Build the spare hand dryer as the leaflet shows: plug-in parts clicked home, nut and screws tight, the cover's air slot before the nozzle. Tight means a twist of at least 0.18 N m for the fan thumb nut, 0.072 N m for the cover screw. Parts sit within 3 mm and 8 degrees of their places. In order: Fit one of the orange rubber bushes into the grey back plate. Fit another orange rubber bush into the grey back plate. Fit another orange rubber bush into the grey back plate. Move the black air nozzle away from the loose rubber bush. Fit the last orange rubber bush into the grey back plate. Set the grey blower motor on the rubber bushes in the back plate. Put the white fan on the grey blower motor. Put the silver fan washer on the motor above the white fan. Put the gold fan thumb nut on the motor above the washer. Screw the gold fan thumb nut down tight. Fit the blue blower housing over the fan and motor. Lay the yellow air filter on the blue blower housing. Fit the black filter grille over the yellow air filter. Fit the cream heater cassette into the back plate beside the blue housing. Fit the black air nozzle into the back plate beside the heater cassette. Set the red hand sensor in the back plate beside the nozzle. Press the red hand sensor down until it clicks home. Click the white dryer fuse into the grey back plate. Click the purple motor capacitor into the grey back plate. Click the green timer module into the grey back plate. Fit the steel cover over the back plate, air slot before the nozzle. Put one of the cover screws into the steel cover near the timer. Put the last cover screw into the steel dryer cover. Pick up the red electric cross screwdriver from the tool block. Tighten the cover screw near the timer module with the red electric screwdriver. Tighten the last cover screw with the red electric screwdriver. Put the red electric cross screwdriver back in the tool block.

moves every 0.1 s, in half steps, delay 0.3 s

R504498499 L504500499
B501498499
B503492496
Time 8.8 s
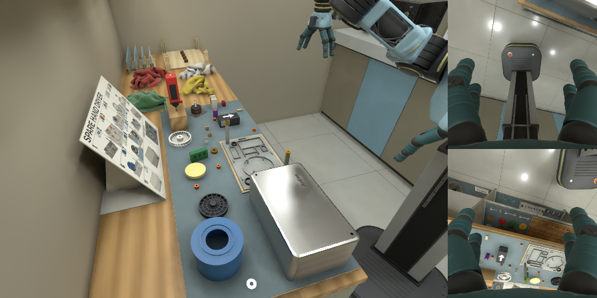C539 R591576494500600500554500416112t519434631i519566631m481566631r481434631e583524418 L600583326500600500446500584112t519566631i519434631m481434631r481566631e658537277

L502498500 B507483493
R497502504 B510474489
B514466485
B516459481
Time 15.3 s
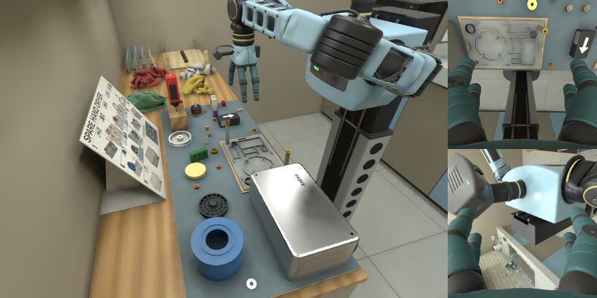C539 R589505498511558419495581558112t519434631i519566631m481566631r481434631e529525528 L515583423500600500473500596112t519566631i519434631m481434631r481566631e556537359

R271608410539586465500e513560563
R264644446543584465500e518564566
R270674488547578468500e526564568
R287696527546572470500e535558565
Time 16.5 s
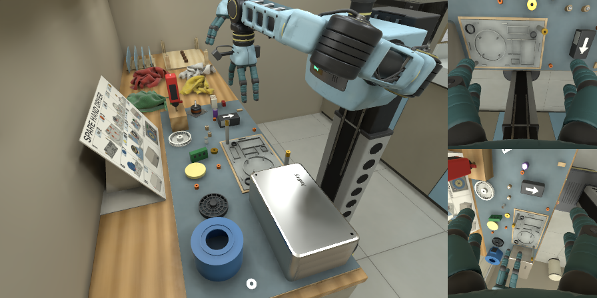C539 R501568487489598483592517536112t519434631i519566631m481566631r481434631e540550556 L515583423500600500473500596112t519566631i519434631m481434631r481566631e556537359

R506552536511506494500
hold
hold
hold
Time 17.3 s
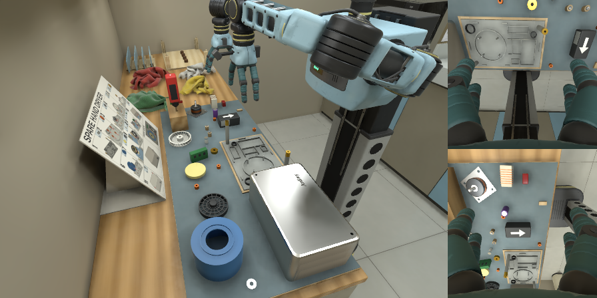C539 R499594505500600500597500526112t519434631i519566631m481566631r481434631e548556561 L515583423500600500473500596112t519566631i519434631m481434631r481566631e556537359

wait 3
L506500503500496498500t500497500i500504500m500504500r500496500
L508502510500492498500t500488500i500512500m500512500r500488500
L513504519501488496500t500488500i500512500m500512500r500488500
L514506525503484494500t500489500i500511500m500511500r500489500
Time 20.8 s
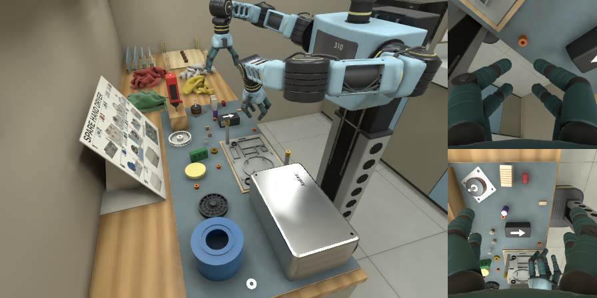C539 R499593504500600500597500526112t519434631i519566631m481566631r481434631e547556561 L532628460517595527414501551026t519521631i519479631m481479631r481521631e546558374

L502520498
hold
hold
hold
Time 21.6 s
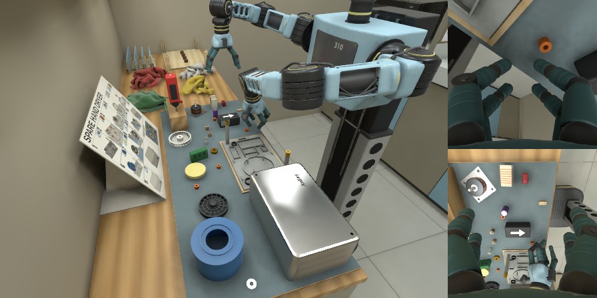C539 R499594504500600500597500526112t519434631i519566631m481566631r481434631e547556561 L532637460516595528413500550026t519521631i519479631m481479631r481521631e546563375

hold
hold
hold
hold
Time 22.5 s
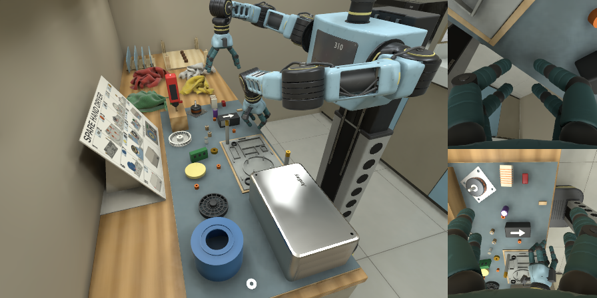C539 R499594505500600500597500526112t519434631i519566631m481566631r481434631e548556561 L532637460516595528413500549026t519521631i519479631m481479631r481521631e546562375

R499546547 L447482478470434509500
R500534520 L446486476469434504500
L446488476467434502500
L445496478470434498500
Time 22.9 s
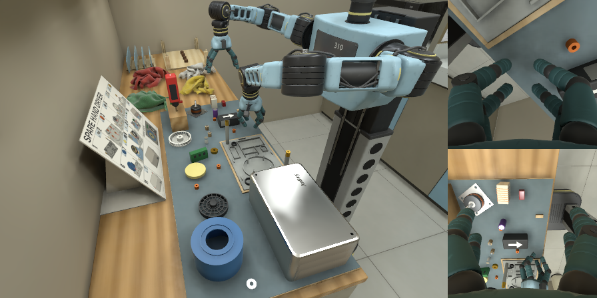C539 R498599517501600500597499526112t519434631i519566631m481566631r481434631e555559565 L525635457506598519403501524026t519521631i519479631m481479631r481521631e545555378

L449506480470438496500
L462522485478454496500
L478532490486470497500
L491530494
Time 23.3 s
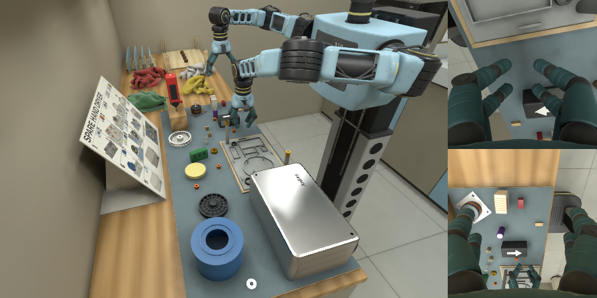C539 R498603519501600500596499526112t519434631i519566631m481566631r481434631e557560566 L516633453500600503401501487026t519521631i519479631m481479631r481521631e545551386

L499518496498494502500
hold
hold
hold
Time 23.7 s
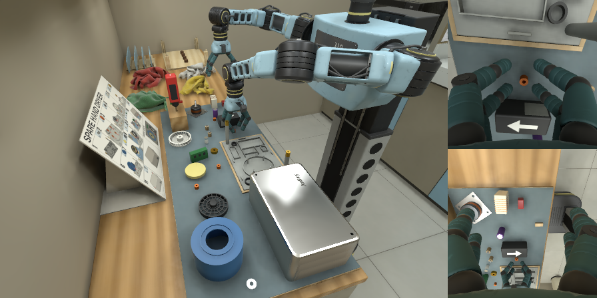C539 R498603519501600500597499526112t519434631i519566631m481566631r481434631e557560566 L511637451503600493406501466026t519521631i519479631m481479631r481521631e545555393

L502506498
L500514498
L500520498
L502520498
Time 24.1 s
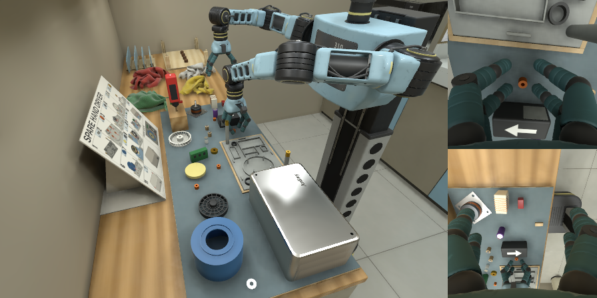C539 R498603519501600500597499526112t519434631i519566631m481566631r481434631e557560566 L511638451503600493406500465026t519521631i519479631m481479631r481521631e545555393

hold
hold
hold
L502500498t500494500i500505500m500505500r500495500
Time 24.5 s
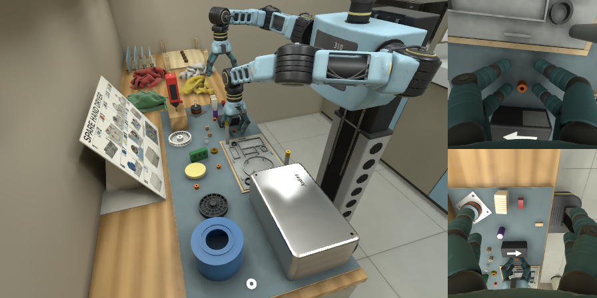C539 R498603519501600500597499526112t519434631i519566631m481566631r481434631e557560566 L510641451503600493406500465026t519521631i519479631m481479631r481521631e545557394

hold
Lt500494500i500505500m500505500r500495500
Lt500495500i500505500m500506500r500495500
Li500504500m500506500r500495500
Lt500494498i500508497m500509497r500492497
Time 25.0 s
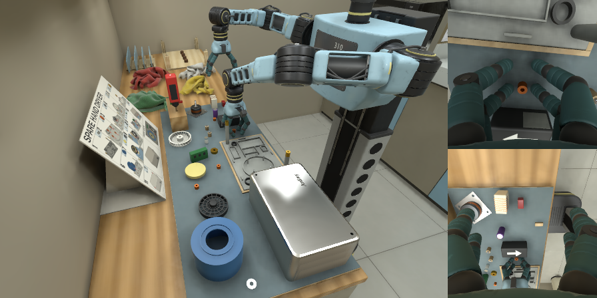C539 R498603519501600500597499526112t519434631i519566631m481566631r481434631e557560566 L511642451503600493406500465017t519516631i519483631m481482631r481517631e545557394

Lt500488495i500517493m500519492r500483493
Lt500501500i500500501m500503499r500499500
Li500496502m500502500
hold
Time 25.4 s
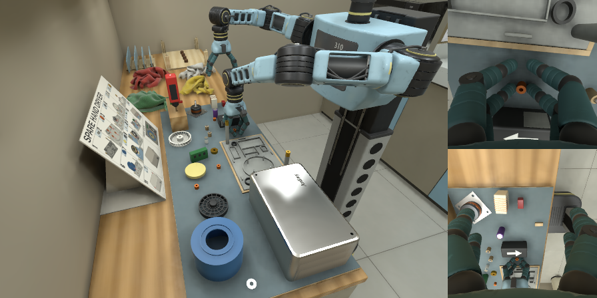C539 R498603519501600500597499526112t519434631i519566631m481566631r481434631e557560566 L511642451503600493406500466007t519511631i519488631m481485632r481513631e545557394

Li500497501
Lm500503500r500499500
hold
L502486498
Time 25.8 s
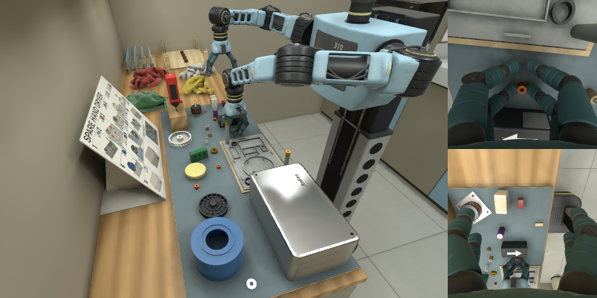C539 R498603519501600500597499526112t519434631i519566631m481566631r481434631e557560566 L510642451502600493406500465006t519511631i519490631m481487631r481513631e545557394

L502460498
L503424493498498500500m500503499
L508392481498494500500m500504499
L514378460498486500500r500497499
L519380430500474500500
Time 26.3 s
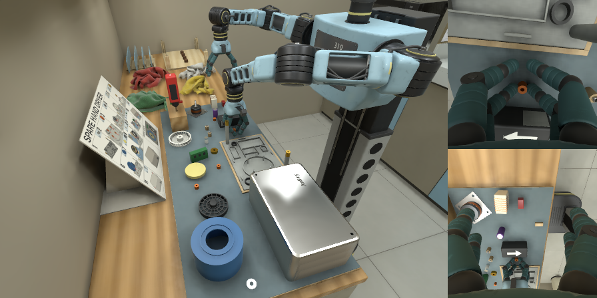C539 R498603519501600500597499526112t519434631i519566631m481566631r481434631e557560566 L510639451502600493406500465007t519512631i519488631m481487632r481514632e545554393

L526402405500464498500
R502498498 L531428386500456498500r500496499
L533458376498452498500m500504498
L534482372498450498500
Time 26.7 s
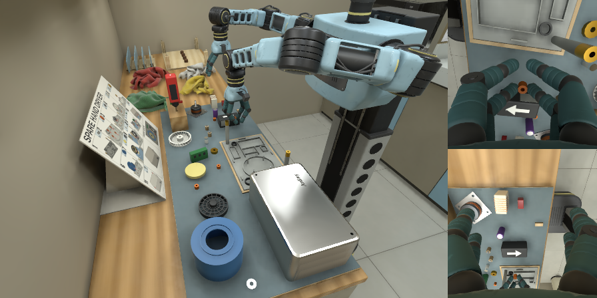C539 R498603519501600500597499526112t519434631i519566631m481566631r481434631e557560566 L512622446502600492409499459008t519512631i519488631m481488632r481514632e546545386

L534506372499448496500r500495498
L534528370499448496500e547494403
L533550376499450496500e542506416
L531574388500456498500r500495498e536518427
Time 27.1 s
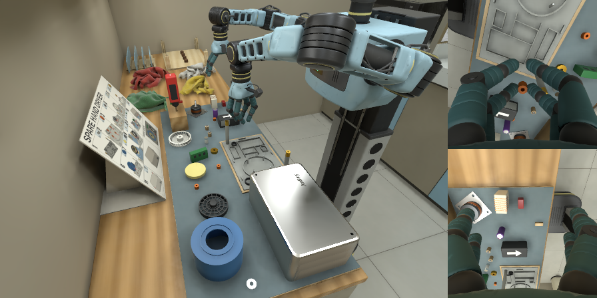C539 R498603519501600500596499526112t519434631i519566631m481566631r481434631e557560566 L516613428504600494422499438008t519512631i519488631m481488631r481514632e552537368

L525584411500466498500
L519582442500478498500m500504498r500495498
L512562470
L506536489498496500500
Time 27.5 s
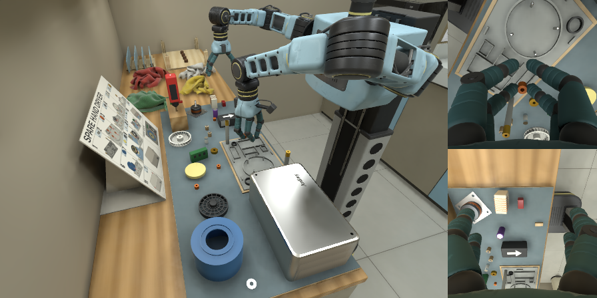C539 R498603519501600500596499526112t519434631i519566631m481566631r481434631e557560566 L521620408507600495442500419008t519512631i519488631m481487631r481513631e559537353

Lm500505498
Lr500495498
hold
hold
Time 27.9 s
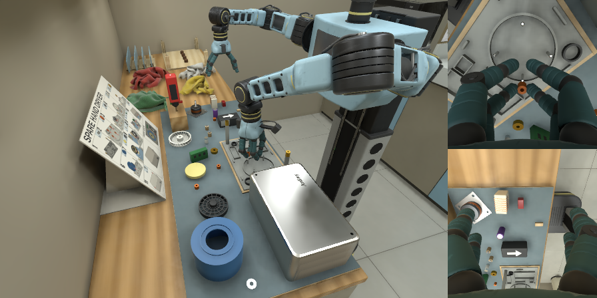C539 R498603519501600500597499526112t519434631i519566631m481566631r481434631e557560566 L523632400508600496450501414008t519512631i519488631m481487631r481512631e560542349

hold
L500502498498500498500
L500504498m500506498
L502508498r500494499
L502512498
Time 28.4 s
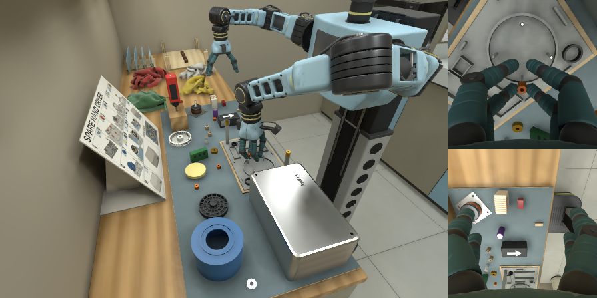C539 R498603519501600500597499526112t519434631i519566631m481566631r481434631e557560566 L523632400508600496450500414008t519512631i519488631m481487631r481512631e560542349

L504514499
L502512498
Lr500494498
hold
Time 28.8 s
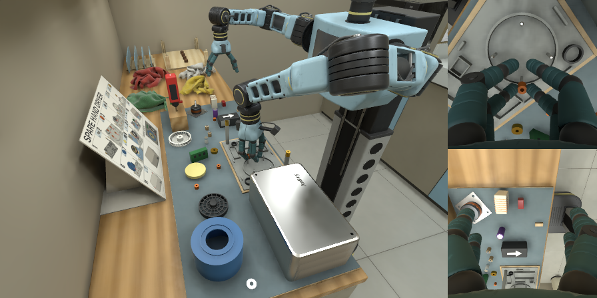C539 R498603519501600500597499526112t519434631i519566631m481566631r481434631e557560566 L522633400509599495450500413008t519512631i519488631m481487631r481512632e559543350

hold
Lr500494497
Lm500507498
L502506498
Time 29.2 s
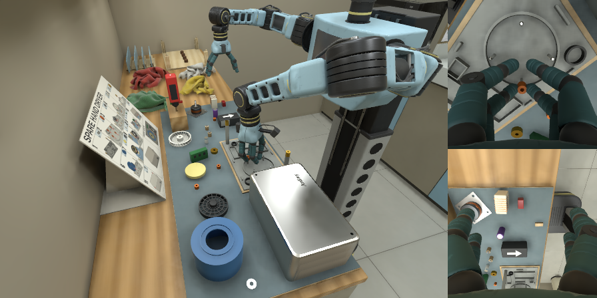C539 R498603519501600500597499526112t519434631i519566631m481566631r481434631e557560566 L522635400509599495450500414008t519512631i519488631m481487631r481512632e559543350

L502518498
L502526498m500507498
L502528498
L502522498m500507498
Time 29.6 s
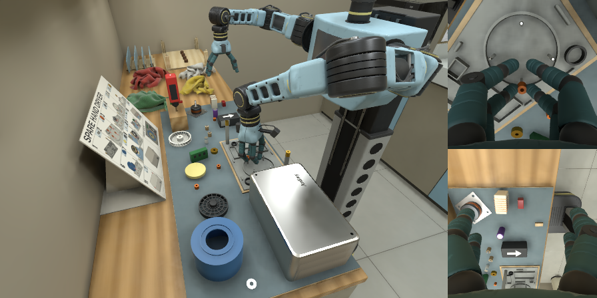C539 R498603519501600500597499526112t519434631i519566631m481566631r481434631e557560566 L522635400509599495450500414008t519512631i519488631m481487631r481512631e559543350

hold
hold
hold
Lm500508497
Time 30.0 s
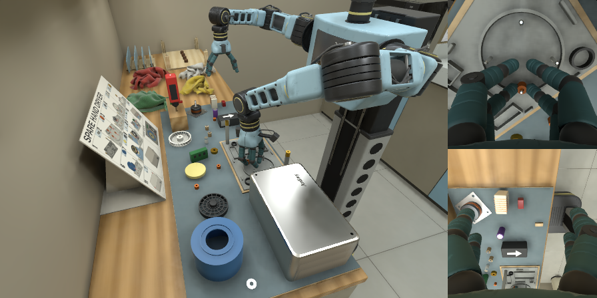C539 R498603519501600500597499526112t519434631i519566631m481566631r481434631e557560566 L522639400509599495450500414008t519512631i519488631m481487632r481512631e557546351

hold
Lt500506500i500494500m500503498r500500498
Lm500501498r500501498
Lt500504500r500501498
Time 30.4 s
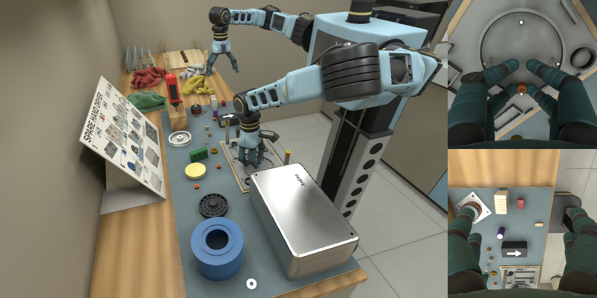C539 R498603519501600500597499526112t519434631i519566631m481566631r481434631e557560566 L522640400509599495450500414008t519512631i519488631m481487632r481512631e557546351

Lm500500498r500501499
Lm500500499r500502500
Lm500499499r500503501
Lm500499500
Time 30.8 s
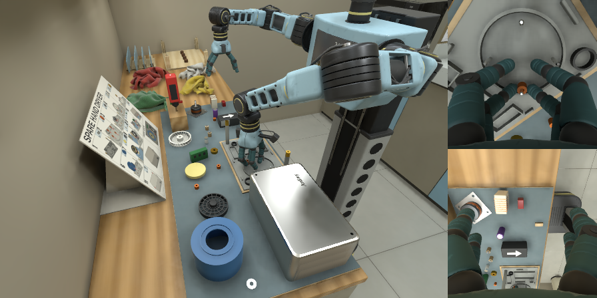C539 R498603519501600500597499526112t519434631i519566631m481566631r481434631e557560566 L522640400509599495450500414019t519517631i519483631m481486630r481514629e557546351

Lm500498500r500502501
Lm500498501
Lm500498501r500501501
hold
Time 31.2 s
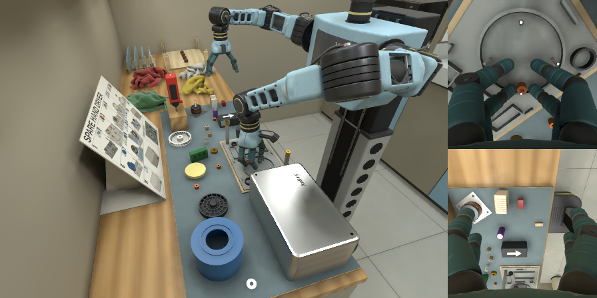C539 R498603519501600500596499526112t519434631i519566631m481566631r481434631e557560566 L522640400509599495450500414019t519517631i519482631m481485630r481516630e557546350

L502494498
L502472498
L499448496500504500500t500504500i500497500m500496500r500503500
L475434483500524500500
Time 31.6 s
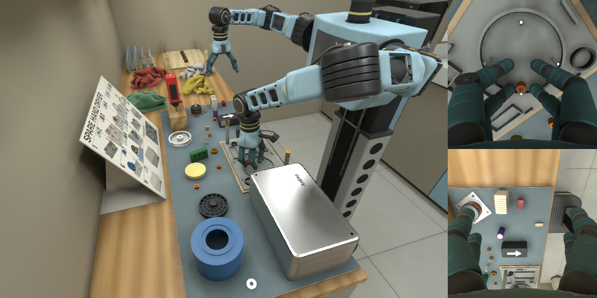C539 R498603519501600500597499526112t519434631i519566631m481566631r481434631e557560566 L522640400509599495450500414019t519517631i519482631m481483631r481518631e557546350

L447438468498546498500t500503500i500497500r500503500
L423454455496564497500
L412474449494574497500
L410490447494578497500
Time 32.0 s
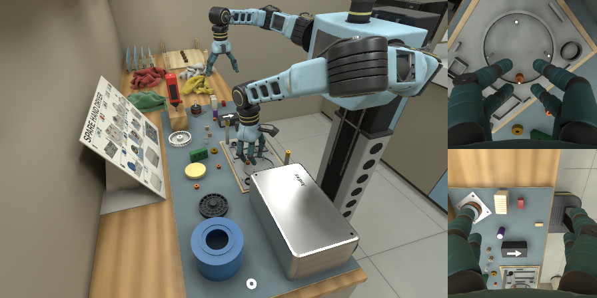C539 R498603519501600500597499526112t519434631i519566631m481566631r481434631e557560566 L520632399509599494445500417024t519521631i519480631m481480631r481520631e559543349

L410500447494580497500
L411508445494580499500
L411512445494580501500
L409516444494580501500
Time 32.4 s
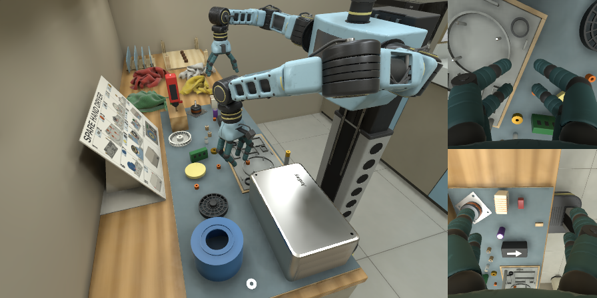C539 R498603519501600500596499526112t519434631i519566631m481566631r481434631e557560566 L506628391508599489416501445026t519521631i519479631m481479631r481521631e557544351

L409520444493580503500
L410528447493580503500
L416532450495576505500
L433538457495562503500
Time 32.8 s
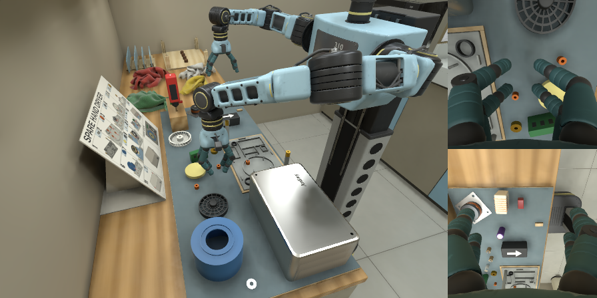C539 R498603519501600500597499526112t519434631i519566631m481566631r481434631e557560566 L491629383503599484401501487026t519521631i519479631m481479631r481521631e554550356

L451538468497544504500
L473530481497526504500
hold
hold
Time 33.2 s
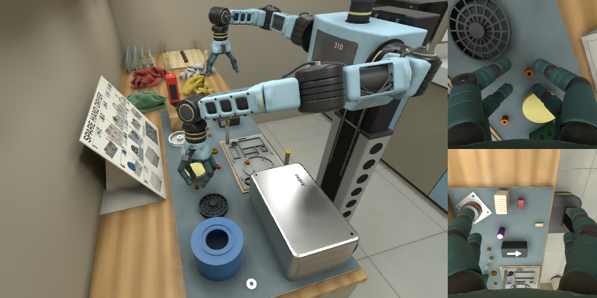C539 R498603519501600500597499526112t519434631i519566631m481566631r481434631e557560566 L477635375496598482403501526026t519521631i519479631m481479631r481521631e550557361

hold
hold
L502508498500500502500
L502516498500502502500
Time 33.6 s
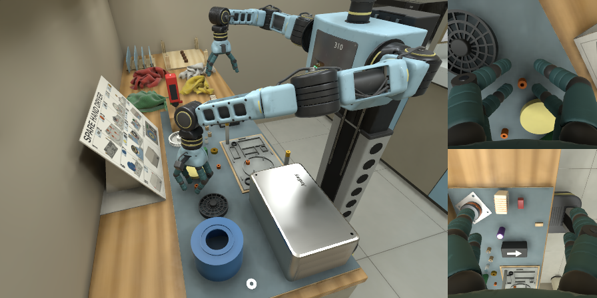C539 R498603519501600500597499526112t519434631i519566631m481566631r481434631e557560566 L475638374494598482406500534026t519521631i519479631m481479631r481521631e549561363

L502520498
L502520498
L502514498500500502500
hold
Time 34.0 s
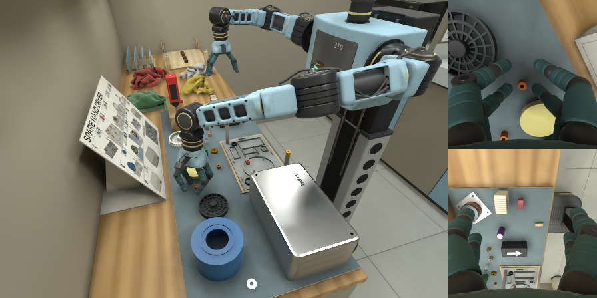C539 R498603519501600500597499526112t519434631i519566631m481566631r481434631e557560566 L475639374493598482406500534026t519521631i519479631m481479631r481521631e549561363

hold
Lt500495500i500505500m500504500r500495500
hold
Lt500495500i500505500
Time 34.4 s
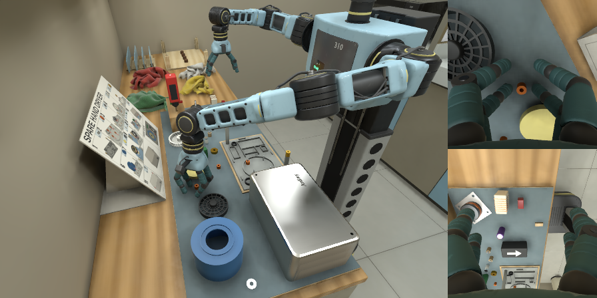C539 R498603519501600500597499526112t519434631i519566631m481566631r481434631e557560566 L474641374492598481406499534026t519521631i519479631m481479631r481521631e549563364

Lt500495500i500505500m500504500r500494500
Lt500496500i500505500m500504500
Lt500497500m500504500r500493499
Lt500499500m500501500r500496499
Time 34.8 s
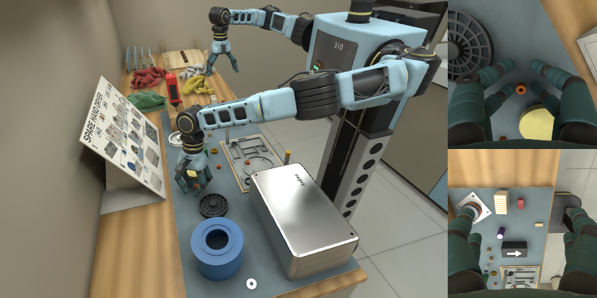C539 R498603519501600500597499526112t519434631i519566631m481566631r481434631e557560566 L474641374492598482406499534014t519515631i519484631m481483631r481519632e549563364

Lt500495498i500507497m500506498r500489496
Lt500491496i500514494m500513495r500484493
Lt500490496i500515493m500515494r500482493
Lt500494498i500510496m500513495r500486495
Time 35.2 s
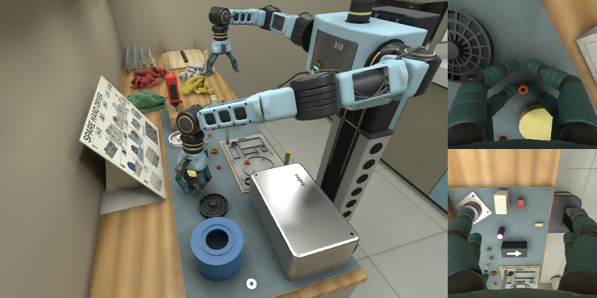C539 R498603519501600500597499526112t519434631i519566631m481566631r481434631e557560566 L474641374492598482406499534008t519512631i519488631m481486631r481517632e549562363

Lt500505502i500493503m500500501r500500501
Lr500501502
Lm500500501
Lt500502501m500501501
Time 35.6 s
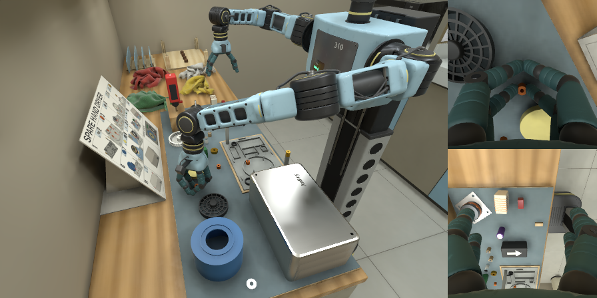C539 R498603519501600500596499526112t519434631i519566631m481566631r481434631e557560566 L475641374492598481406499534000t519507629i519495628m481488630r481511630e549563364

L508488501
L513466505
L536444517498502500500
L567432533500506500500r500498499e527426452
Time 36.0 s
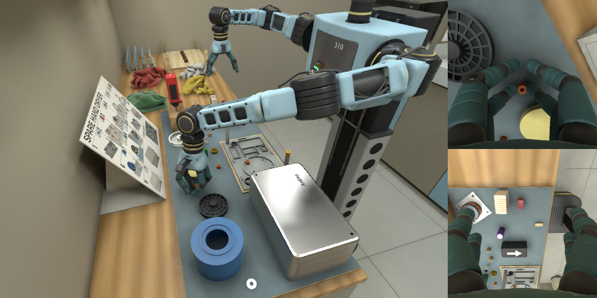C539 R498603519501600500597499526112t519434631i519566631m481566631r481434631e557560566 L475641374492598481406499534007t519512631i519488631m481487632r481513632e549562363

L599436549500510500500m500503499
L619448559500510500500r500497499
L630462565500512498500r500497499
L634474566500512498500
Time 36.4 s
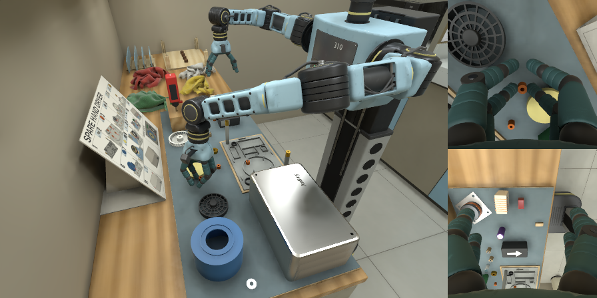C539 R498603519501600500597499526112t519434631i519566631m481566631r481434631e557560566 L480633377491598481407499536008t519512631i519488631m481487632r481514632e551556359

L634484568500512498500m500503498r500497498
L636492568500512498500
L634500568500510498500m500504498r500496498e515472495
L632508567500510498500
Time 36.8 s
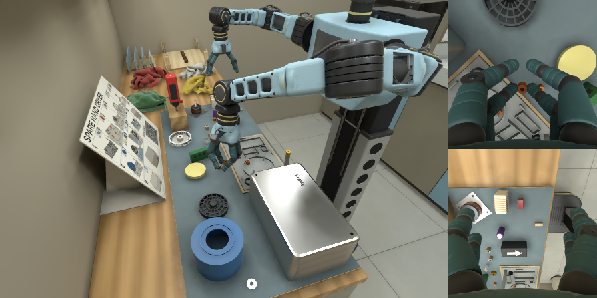C539 R498603519501600500597499526112t519434631i519566631m481566631r481434631e557560566 L500627387489598481409498542008t519512631i519488631m481487632r481513632e558544350

L613518558500510498500
L586528542
L556530527r500496499
L530522512500502498500
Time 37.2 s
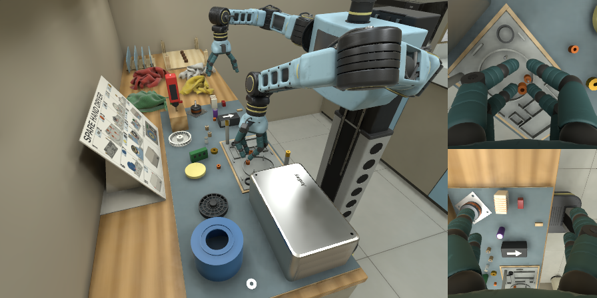C539 R498603519501600500596499526112t519434631i519566631m481566631r481434631e557560566 L523627399487597482413497548008t519512631i519488631m481487631r481513631e561539348

Lm500505499
Lr500495499
hold
Lm500505498
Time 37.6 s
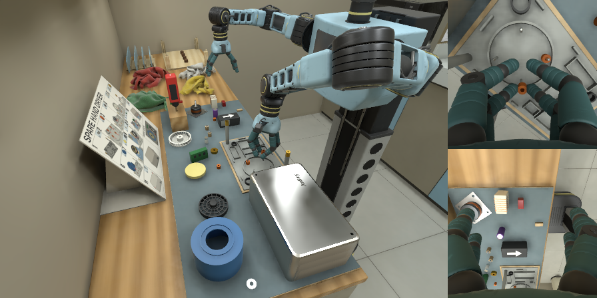C539 R498603519501600500597499526112t519434631i519566631m481566631r481434631e557560566 L530631403487598482413498550008t519512631i519488631m481487631r481513631e560540350

hold
L502500500r500495498
L504500503498500498500
hold
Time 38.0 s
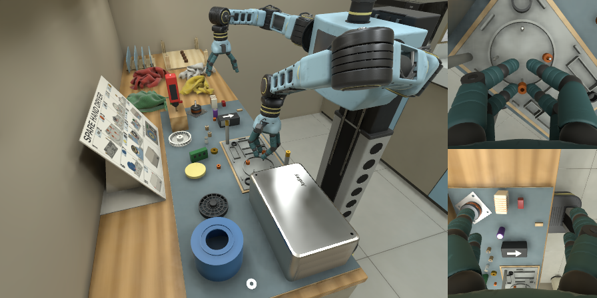C539 R498603519501600500597499526112t519434631i519566631m481566631r481434631e557560566 L530631403488598482414498550008t519512631i519488631m481487632r481513632e560540350

L504504501
L502508500r500495498
L502514498
L502514498
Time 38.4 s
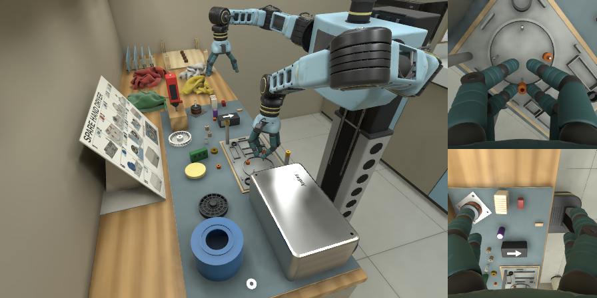C539 R498603519501600500597499526112t519434631i519566631m481566631r481434631e557560566 L530631403489598481414500550008t519512631i519488631m481487631r481513631e559540350

hold
Lm500506498r500494498
hold
Lm500506497
